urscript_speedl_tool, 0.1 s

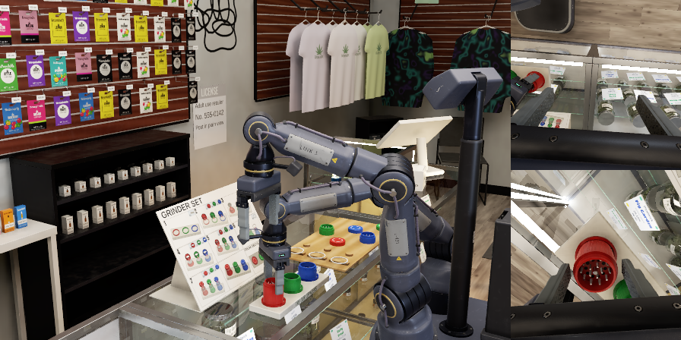R 48 675 1477, 0 100 0, -35 0 94, 68. L 8 424 1239, 0 100 0, -55 0 -83, 110. Base. Camera 748, 0 23 97, 100 0 0

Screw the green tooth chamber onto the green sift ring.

speedl(in_tool([0.000, 0.000, -0.060, 0.00, 0.00, -0.43]), a=5) # right
rq_move(98) # right
speedl(in_tool([0.000, 0.000, 0.000, 0.00, 0.00, 0.00]), a=5) # left
rq_move(0) # left
set_base([0.000, 0.000, 0.00])
